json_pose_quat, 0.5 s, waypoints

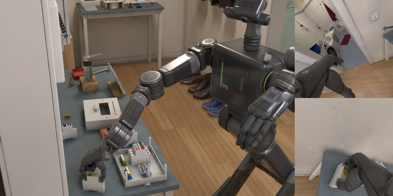R 662 -75 61, -1 0 -100, 73 -68 0, 31, tips 15 14 124, 15 78 125, 6 43 74, -10 41 66, -21 39 60. L 410 445 446, 0 0 -100, -100 0 0, 96, tips 15 12 123, 21 -106 124, 4 -106 125, -13 -107 122, -28 -104 102. Base. Camera 1104 1034 991, -47 -76 -45, -86 52 1
{"right": {"position": [0.662, -0.075, 0.061], "rotation": [0.001, -0.917, -0.399, 0.003], "gripper": 0.031, "thumb": [0.015, 0.014, 0.124], "index": [0.015, 0.078, 0.125], "middle": [0.006, 0.043, 0.074], "ring": [-0.010, 0.041, 0.066], "little": [-0.021, 0.039, 0.060]}, "left": {"position": [0.410, 0.445, 0.446], "rotation": [0.003, 0.707, -0.707, 0.000], "gripper": 0.096, "thumb": [0.015, 0.012, 0.123], "index": [0.021, -0.106, 0.124], "middle": [0.004, -0.106, 0.125], "ring": [-0.013, -0.107, 0.122], "little": [-0.028, -0.104, 0.102]}, "base": [0.000, 0.000, 0.000]}

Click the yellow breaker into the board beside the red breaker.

{"right": {"position": [0.663, -0.075, 0.062], "gripper": 0.010, "thumb": [0.016, 0.034, 0.121], "index": [0.016, 0.058, 0.122], "middle": [0.006, 0.043, 0.071], "ring": [-0.010, 0.041, 0.063], "little": [-0.021, 0.039, 0.057]}}
